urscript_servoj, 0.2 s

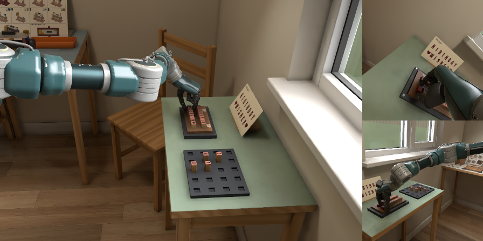R joints 75 20 -91 61 41 -77 92, 714 -127 41, 1 -1 -100, 75 -66 2, 10, tips 15 29 124, 16 64 126, 6 44 63, -10 42 57, -22 41 52. Torso joints 669. Base. Camera -125 -894 687, 61 59 -53, 71 -71 3
servoj([1.3098, 0.3459, -1.5824, 1.0667, 0.7194, -1.3398, 1.6083])
rq_move(228)
set_thumb([0.015, 0.029, 0.124])
set_index([0.016, 0.064, 0.126])
set_middle([0.006, 0.044, 0.063])
set_ring([-0.010, 0.042, 0.057])
set_little([-0.022, 0.041, 0.052])
set_torso([0.669])
set_base([0.000, 0.000, 0.0000])

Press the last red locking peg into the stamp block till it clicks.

servoj([1.3127, 0.3463, -1.5807, 1.0677, 0.7207, -1.3425, 1.6061])
rq_move(227)
set_thumb([0.015, 0.030, 0.124])
set_index([0.015, 0.065, 0.126])
set_middle([0.006, 0.043, 0.068])
set_ring([-0.010, 0.042, 0.058])
set_little([-0.022, 0.040, 0.055])
set_base([0.000, 0.000, 0.0001])
